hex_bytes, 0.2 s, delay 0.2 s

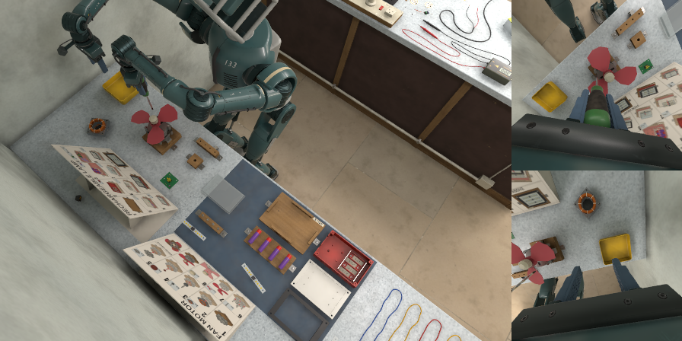R -605 1126 931, 0 100 -1, -76 0 65, 56. L -416 1111 813, 1 100 0, -4 0 -100, 29. Base. Camera 1422, 0 92 40, 100 0 0

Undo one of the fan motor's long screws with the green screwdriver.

8008008008008008007E58087FA8B1800800800FDB800800800
